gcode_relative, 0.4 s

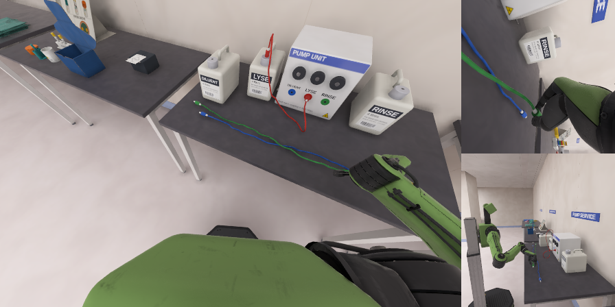R 339 -482 93, -24 -64 -73, 83 -53 19, 4, tips 13 34 124, 16 62 126, 7 45 63, -10 43 56. Base. Head 4 58. Camera 119 4 548, 53 4 -85, 7 -100 0

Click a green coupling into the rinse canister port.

G91 G1 X43.7 Y-13.5 Z21.2 A5.4 B-13.0 C-8.2 S0.0
M100 (thumb) -1.6 0.5 -0.3
